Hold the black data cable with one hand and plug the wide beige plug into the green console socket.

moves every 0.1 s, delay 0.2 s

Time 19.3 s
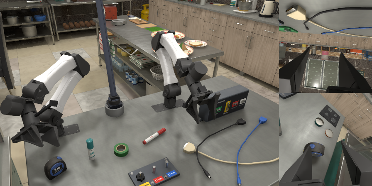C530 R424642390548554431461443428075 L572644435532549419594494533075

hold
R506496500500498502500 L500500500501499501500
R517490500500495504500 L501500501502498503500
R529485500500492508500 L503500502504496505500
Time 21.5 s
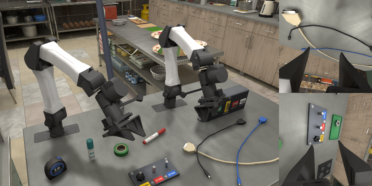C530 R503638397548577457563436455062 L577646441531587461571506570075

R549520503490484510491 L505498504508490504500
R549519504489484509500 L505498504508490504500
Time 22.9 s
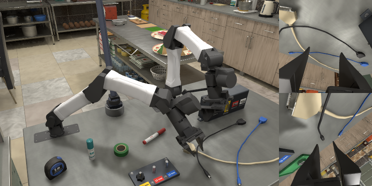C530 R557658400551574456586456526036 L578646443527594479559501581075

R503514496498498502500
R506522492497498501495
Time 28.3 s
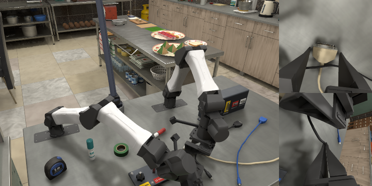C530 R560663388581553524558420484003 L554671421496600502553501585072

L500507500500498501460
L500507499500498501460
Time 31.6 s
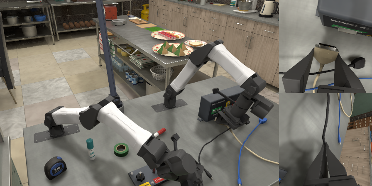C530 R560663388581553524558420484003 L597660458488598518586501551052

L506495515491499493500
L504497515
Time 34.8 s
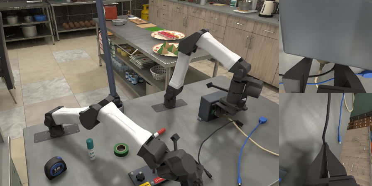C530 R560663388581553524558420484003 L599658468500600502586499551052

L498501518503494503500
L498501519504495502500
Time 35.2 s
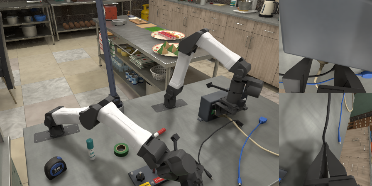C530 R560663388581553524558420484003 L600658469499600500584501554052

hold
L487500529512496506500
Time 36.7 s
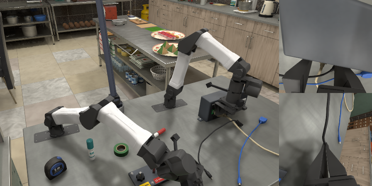C530 R560663388581553524558420484003 L599658470499600504586499550052

L428465589544488533500
L428465588544484533500
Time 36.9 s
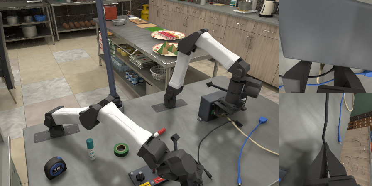C530 R560663388581553524558420484003 L599658470499600504588499548052

L428465587543495535500
L427465587542506536500
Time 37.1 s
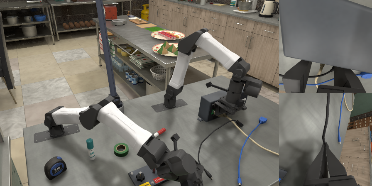C530 R560663388581553524558420484003 L599658471499600504583499556052

L427465587541514537500
L427465588541518538500
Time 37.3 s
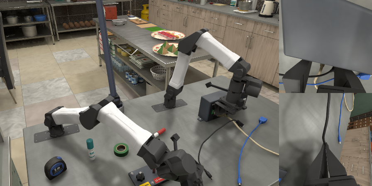C530 R560663388581553524558420484003 L599658471499600504583499556052

L428465587541507536500
L430464586542497534500
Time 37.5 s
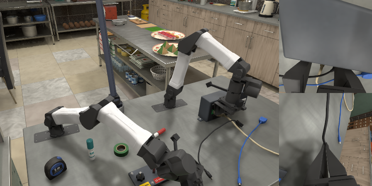C530 R560663388581553524558420484003 L598658471498600505587499550052

L429465586543489533500
L429465585543485532500
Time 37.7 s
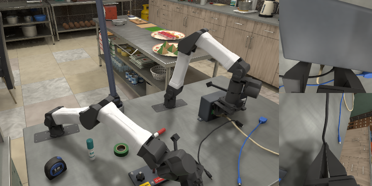C530 R560663388581553524558420484003 L598658471498600505587499549052

L429465586542491533500
L428465587541500535500
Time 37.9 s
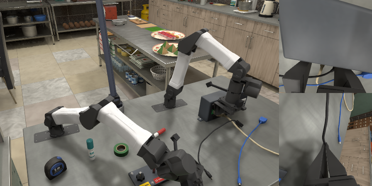C530 R560663388581553524558420484003 L599658471498600505585499553052

L427464587541508536500
L427464587541512537500
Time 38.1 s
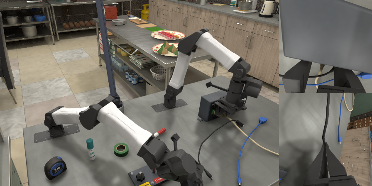C530 R560663388581553524558420484003 L599658471499600505584499554052

L429464586541507535500
L431464585542501534500
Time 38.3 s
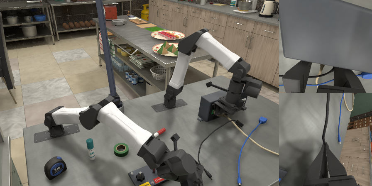C530 R560663388581553524558420484003 L598658471498600505586499550052

L431465585542496533500
L432465584543494533500
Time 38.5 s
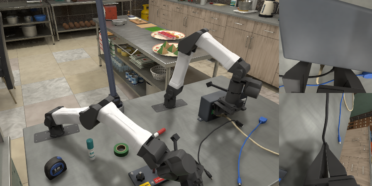C530 R560663388581553524558420484003 L598658471498600505587499550052

L432465584543496533500
L434466582541498532500
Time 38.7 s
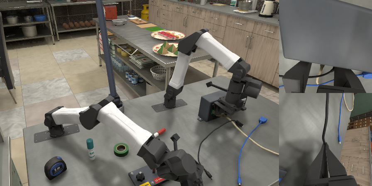C530 R560663388581553524558420484003 L598658471498600505586499551052

L441473572536498528500
L450480560530498523500
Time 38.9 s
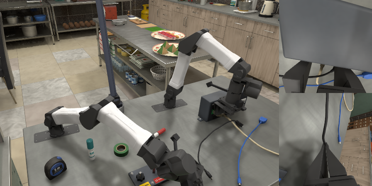C530 R560663388581553524558420484003 L598658471498600506586499551052

L459486549524497519500
L468491538518497514500
L479495526512497509500
L491498514507497505500
L502501501501497500500
L511502491495497496500
L512502489495497495500
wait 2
R505504505494501502500 L506501495498497498516
R508508509487502505500 L502501499501497500500
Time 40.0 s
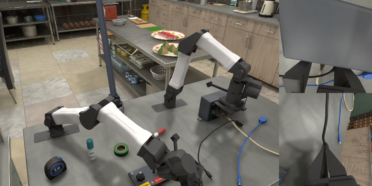C530 R560663388581553524558420484003 L599658469499600503587499550052

R507511512482503507500 L501501499
R506508515481503508500 L502499499
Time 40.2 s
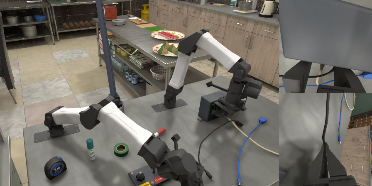C530 R561665389580556521559420487003 L599658470499600504587499550063

R506504515480502507500 L504491497
R505503513481502507513 L505481494500498500500
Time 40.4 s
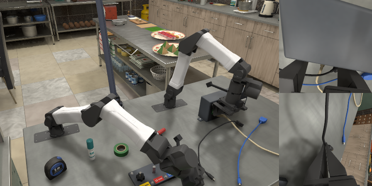C530 R562669390577562512563422495003 L599658470498600505586499551068

R501504510488501506500 L505474488500494500500
R499501506495500503514 L502474482501490500503
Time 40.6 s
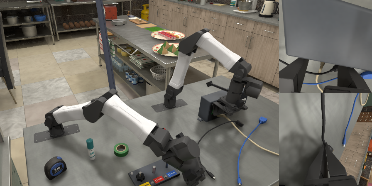C530 R564669393575566502566425504003 L599657469498600504586499551068

R496499506 L497479476501486501500
R492499505500500504506 L494484471501483502503
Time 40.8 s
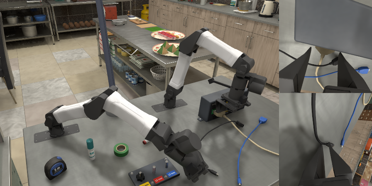C530 R565669393575567496567426509025 L600651467499600504583499555068

R491491506 L493488469501481502500
R486486503500500505511 L493489468501481502500
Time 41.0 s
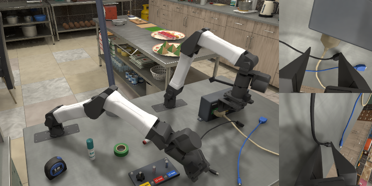C530 R566668394575566497566425509032 L600647462498600504578499563074

R483472503498500504500 L494491471501483502500
R479465506497501506513 L495493477501487502500
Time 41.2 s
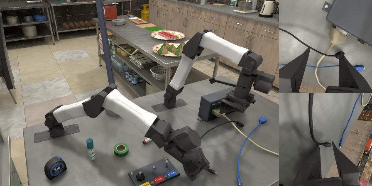C530 R564667395574567497567427509042 L598645456497600504569499573074

R475460506496502509500 L496496486
R473458507494503512512 L497499493500497501500
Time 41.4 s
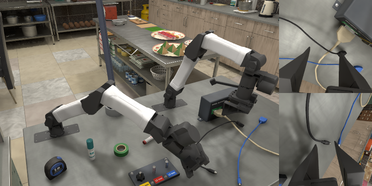C530 R561662396572570496570429509054 L598643451496600504560499580074

R472457510493503513500
R474455510492502512507
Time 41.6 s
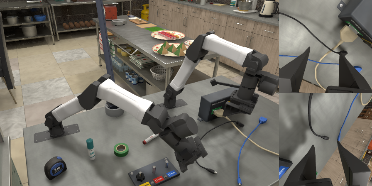C530 R556657396566575494575434509067 L597642449496600504557499582074

R478458509493501509500
R483462506494501506500
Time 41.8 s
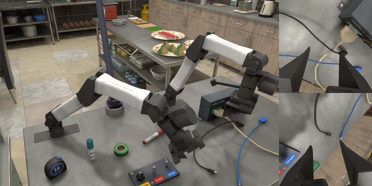C530 R550651398558581489582443509075 L598642449496600504557499582074

R489472504496501503500
hold
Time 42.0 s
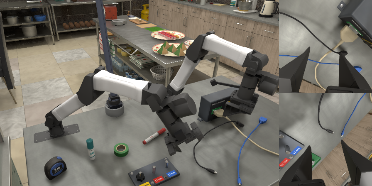C530 R547646400551585486586450511075 L598642449496600504557499582074

hold
R500489501
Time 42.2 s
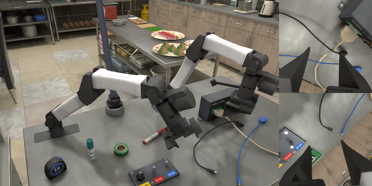C530 R545643400549586484587452511075 L598642449496600504557499582074

hold
hold
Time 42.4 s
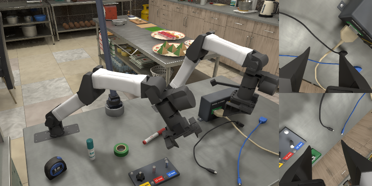C530 R545643400549586484587452511075 L598642449496600504557499582074

hold
hold
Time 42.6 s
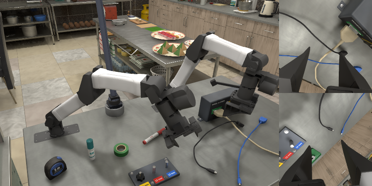C530 R545642400549585484587452511075 L597642449496600504557499582074

hold
hold
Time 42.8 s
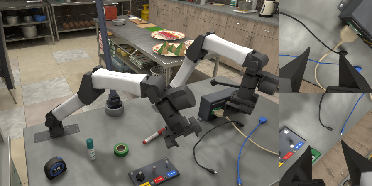C530 R545642400550585484587452511075 L597642449496600504557499582074

hold
hold
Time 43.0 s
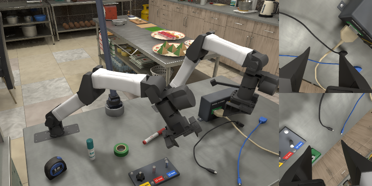C530 R545642400550585484587452511075 L597642449496600504557499582074

hold
hold
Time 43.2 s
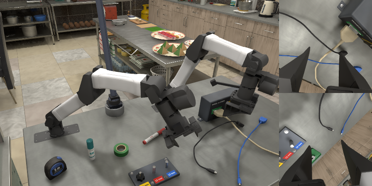C530 R545642400550585484587452511075 L597642449496600504557499582074

done
